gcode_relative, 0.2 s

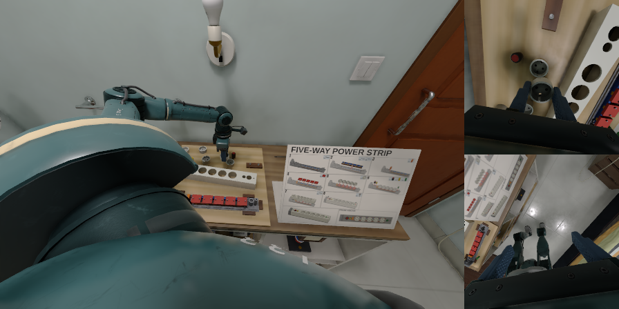R 368 -196 437, 0 0 -100, 0 -100 0, 110. L 409 463 87, 0 1 -100, -74 -67 -1, 41. Base. Head 47 45. Camera 85 60 602, 48 52 -70, 73 -68 0

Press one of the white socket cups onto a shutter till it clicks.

T2 G91 G1 X-26.9 Y-39.3 Z3.4 A0.0 B0.0 C0.5 S31.0
